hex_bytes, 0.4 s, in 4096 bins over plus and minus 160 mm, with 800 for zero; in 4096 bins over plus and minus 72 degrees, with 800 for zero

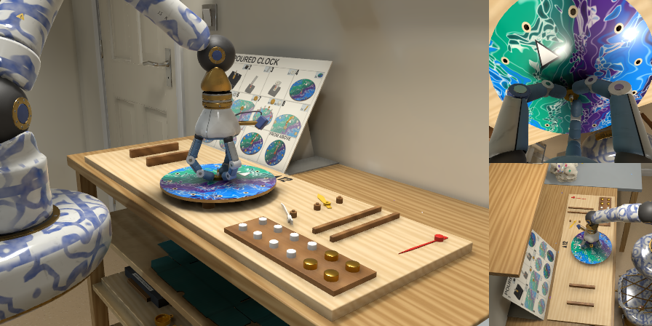R -55 309 959, 0 100 0, -42 0 -91, 19, tips 0 -16 131, 17 2 133, -10 17 132. Base. Camera 355, 0 28 96, 100 1 0

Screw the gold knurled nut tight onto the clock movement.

8027FC7D7800800800D3280079C81A89182F837792877833800800800
